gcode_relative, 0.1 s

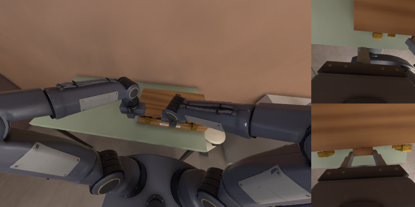R 338 -33 128, 27 0 -96, 0 -100 0, 60. L 309 157 162, 0 0 -100, 0 -100 0, 0. Base. Camera 46 11 651, 61 9 -78, 15 -99 0

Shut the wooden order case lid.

T1 G91 G1 X0.1 Y0.5 Z-2.1 A0.0 B0.2 C0.0 S55.9
